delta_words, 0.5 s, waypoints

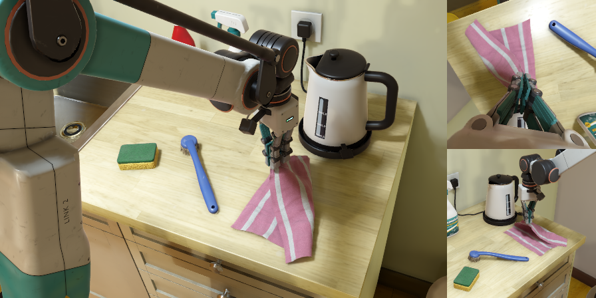R 38 694 704, 1 100 0, -57 0 82, 3. Camera 1722, -8 68 73, 99 11 0

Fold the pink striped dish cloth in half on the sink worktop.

R down 20 away 60 cw 20 tipleft 1 open 3
